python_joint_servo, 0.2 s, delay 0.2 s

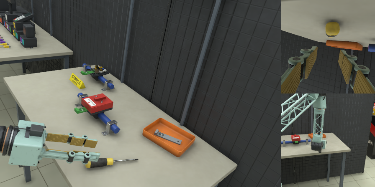R joints 42 59 127 154 80 -3, 778 -472 83, 93 -26 -26, 26 96 -1, 56. Torso joints 157. Base. Camera 526 -1027 651, 54 70 -47, 83 -53 16
arm.servo_j([0.727, 1.027, 2.208, 2.693, 1.393, -0.052])
arm.gripper.move(0.056)
torso.move(0.157)
base.move(0.000, 0.000, 0.000)

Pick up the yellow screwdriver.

arm.servo_j([0.721, 1.078, 2.163, 2.690, 1.397, -0.055])
